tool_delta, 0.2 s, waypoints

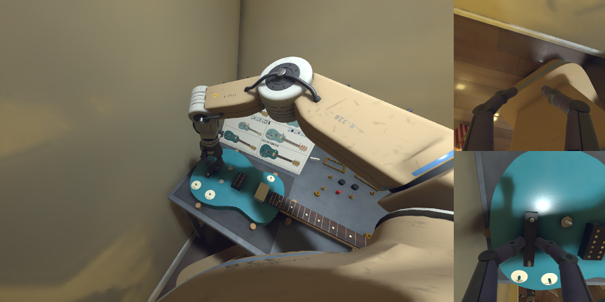R -55 518 368, 1 100 -1, 87 -2 -50, 14, tips 0 -15 145, 0 16 146. L -319 911 -165, 0 100 0, 22 0 98, 40, tips 0 28 146, 0 -28 147. Base. Head -20 49. Camera 1341, 0 75 66, 100 0 0

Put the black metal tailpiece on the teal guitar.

R500500504500500500486t500520490i500470484 L500500500500500500501t500500500i500500500 B500500500
